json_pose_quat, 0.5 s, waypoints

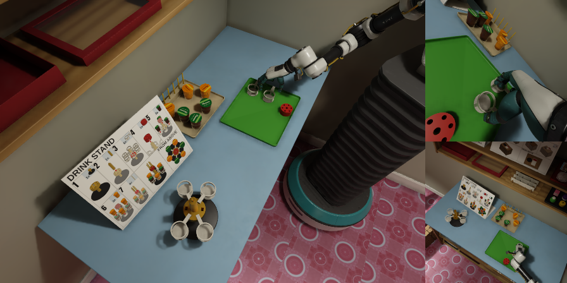R 346 -438 875, 0 0 -100, 74 -67 0, 75, tips 15 1 124, 23 92 125, 6 92 126, -10 41 65, -21 39 59. Base. Camera 1019 164 1745, -27 -46 -84, -87 50 0
{"arm": {"position": [0.346, -0.438, 0.875], "rotation": [0.002, 0.915, 0.404, 0.000], "gripper": 0.075, "thumb": [0.015, 0.001, 0.124], "index": [0.023, 0.092, 0.125], "middle": [0.006, 0.092, 0.126], "ring": [-0.010, 0.041, 0.065], "little": [-0.021, 0.039, 0.059]}, "base": [0.000, 0.000, 0.000]}

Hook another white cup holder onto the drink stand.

{"arm": {"position": [0.345, -0.436, 0.858], "rotation": [0.002, 0.916, 0.400, 0.000], "gripper": 0.064, "thumb": [0.015, 0.006, 0.124], "index": [0.023, 0.086, 0.125], "middle": [0.006, 0.087, 0.126], "ring": [-0.010, 0.041, 0.066]}}
